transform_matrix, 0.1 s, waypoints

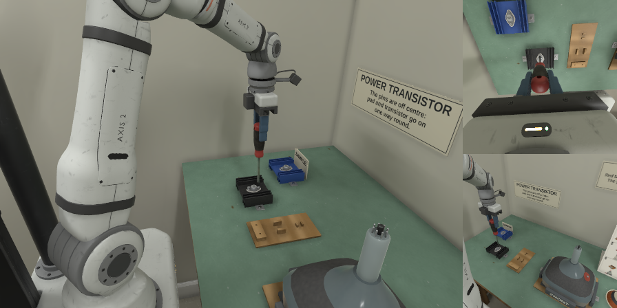R 440 299 961, 0 -1 -100, 0 -100 1, 31. Camera 189 -386 1285, 21 86 -47, 97 -24 -1
matrix: 1.000 0.003 0.003 0.440 0.003 -1.000 -0.010 0.299 0.003 0.010 -1.000 0.961; gripper: 0.031

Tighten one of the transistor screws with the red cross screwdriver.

matrix: 0.956 0.294 0.000 0.440 0.294 -0.956 -0.008 0.299 -0.002 0.008 -1.000 0.961; gripper: 0.022
